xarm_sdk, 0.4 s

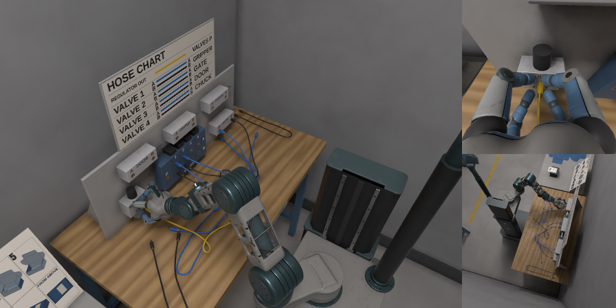R 144 -660 128, 7 -87 -49, -73 29 -62, 31, tips 0 -24 156, 21 0 155, 0 26 157, -25 0 156. Base. Camera 645 41 1146, -62 -39 -69, -54 84 1
arm.set_servo_cartesian([143.7, -660.0, 128.0, -128.5, -38.2, -149.5])
arm.set_gripper_position(162)
arm.move_thumb(0.0, -23.5, 156.1)
arm.move_index(20.8, 0.0, 155.1)
arm.move_middle(0.0, 26.1, 157.2)
arm.move_ring(-24.8, 0.0, 156.5)
base.move(0.0, 0.0, 0.0)

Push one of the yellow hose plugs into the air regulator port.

arm.set_servo_cartesian([143.7, -636.9, 151.6, -128.5, -38.2, -149.5])
arm.set_gripper_position(216)
arm.move_thumb(0.0, -29.5, 158.2)
arm.move_index(30.7, 0.0, 158.4)
arm.move_middle(0.0, 28.1, 157.8)
arm.move_ring(-29.1, 0.0, 158.4)
